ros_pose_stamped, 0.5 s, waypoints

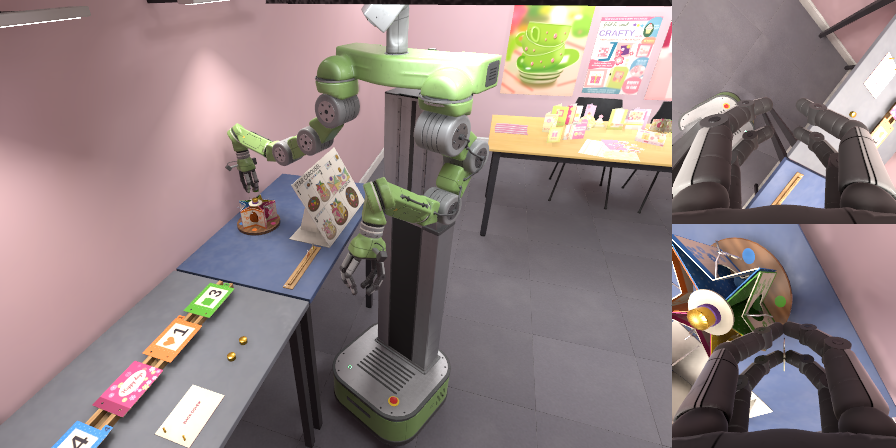R 137 -732 135, 1 14 -99, -19 -97 -14, 0, tips 18 -7 146, 18 6 146, -18 7 146, -18 -7 146. L 407 186 247, 33 2 -94, 84 -46 28, 24, tips 19 20 147, 18 -20 146, -18 -20 146, -18 20 146. Base. Camera 1007 741 952, -58 -62 -53, -71 71 -4
right_pose: {position: {x: 0.1372, y: -0.7322, z: 0.1347}, orientation: {x: -0.993, y: 0.095, z: 0.001, w: 0.068}}
right_gripper: {position: 0.0000}
right_thumb: {thumb_x: 0.0184, thumb_y: -0.0068, thumb_z: 0.1456}
right_index: {index_x: 0.0184, index_y: 0.0062, index_z: 0.1462}
right_middle: {middle_x: -0.0184, middle_y: 0.0071, middle_z: 0.1460}
right_ring: {ring_x: -0.0184, ring_y: -0.0074, ring_z: 0.1458}
left_pose: {position: {x: 0.4072, y: 0.1859, z: 0.2473}, orientation: {x: 0.841, y: 0.515, z: 0.147, w: 0.077}}
left_gripper: {position: 0.0239}
left_thumb: {thumb_x: 0.0185, thumb_y: 0.0198, thumb_z: 0.1465}
left_index: {index_x: 0.0184, index_y: -0.0200, index_z: 0.1461}
left_middle: {middle_x: -0.0184, middle_y: -0.0200, middle_z: 0.1463}
left_ring: {ring_x: -0.0184, ring_y: 0.0196, ring_z: 0.1462}
base: {forward: 0.0000, left: 0.0000, turn_left: 0.000}

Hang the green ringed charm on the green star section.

right_pose: {position: {x: 0.1430, y: -0.7318, z: 0.1263}, orientation: {x: -0.991, y: 0.114, z: -0.007, w: 0.069}}
right_thumb: {thumb_x: 0.0183, thumb_y: -0.0043, thumb_z: 0.1445}
right_index: {index_x: 0.0184, index_y: 0.0025, index_z: 0.1452}
right_middle: {middle_x: -0.0184, middle_y: 0.0038, middle_z: 0.1446}
right_ring: {ring_x: -0.0184, ring_y: -0.0039, ring_z: 0.1445}
left_pose: {position: {x: 0.4073, y: 0.1860, z: 0.2473}, orientation: {x: 0.841, y: 0.515, z: 0.148, w: 0.077}}
left_gripper: {position: 0.0244}
left_thumb: {thumb_x: 0.0185, thumb_y: 0.0201, thumb_z: 0.1466}
left_index: {index_x: 0.0184, index_y: -0.0203, index_z: 0.1462}
left_middle: {middle_x: -0.0184, middle_y: -0.0203, middle_z: 0.1464}
left_ring: {ring_x: -0.0184, ring_y: 0.0200, ring_z: 0.1463}
base: {forward: 0.0000, left: 0.0001, turn_left: 0.000}
